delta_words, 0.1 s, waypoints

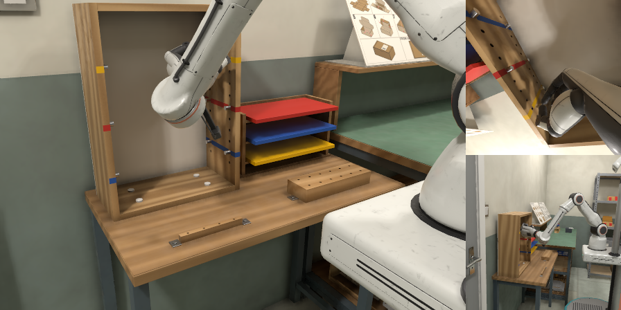R -36 112 1017, 59 -39 71, -69 21 69, 0, tips 24 52 154, 26 79 156, 9 62 100, -14 58 89, -30 57 80. Base. Camera 480, 0 35 94, 100 0 0

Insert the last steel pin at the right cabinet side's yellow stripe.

R right 3 away 1 tipaway 1 cw 3t500500500i500499499m500500501r500500500l500500500 B500500500
